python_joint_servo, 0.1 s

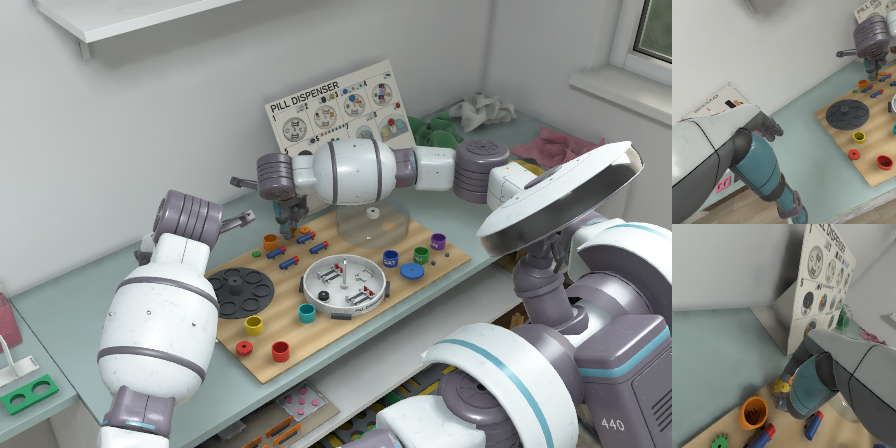R joints 121 19 -86 77 51 -107 114, 906 -74 39, 1 1 -100, 48 -88 0, 8, tips 21 37 153, 24 77 155, 9 54 87. L joints 125 81 -59 125 82 -88 43, 614 384 288, 0 0 -100, -100 0 0, 119, tips 22 14 152, 30 -130 154, 6 -130 154. Torso joints 275. Base. Camera -297 808 1147, 61 -52 -59, -65 -76 0
right.servo_j([2.113, 0.338, -1.509, 1.342, 0.891, -1.865, 1.982])
right.gripper.move(0.008)
right.move_thumb(0.021, 0.037, 0.153)
right.move_index(0.024, 0.077, 0.155)
right.move_middle(0.009, 0.054, 0.087)
left.servo_j([2.181, 1.410, -1.022, 2.185, 1.423, -1.535, 0.750])
left.gripper.move(0.119)
left.move_thumb(0.022, 0.014, 0.152)
left.move_index(0.030, -0.130, 0.154)
left.move_middle(0.006, -0.130, 0.154)
torso.move(0.275)
base.move(0.000, 0.000, 0.000)

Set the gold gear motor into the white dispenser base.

right.servo_j([2.136, 0.390, -1.512, 1.446, 0.908, -1.863, 1.951])
right.gripper.move(0.000)
right.move_thumb(0.023, 0.046, 0.150)
right.move_index(0.025, 0.068, 0.152)
right.move_middle(0.009, 0.054, 0.083)
left.servo_j([2.180, 1.410, -1.023, 2.186, 1.422, -1.535, 0.751])
torso.move(0.276)
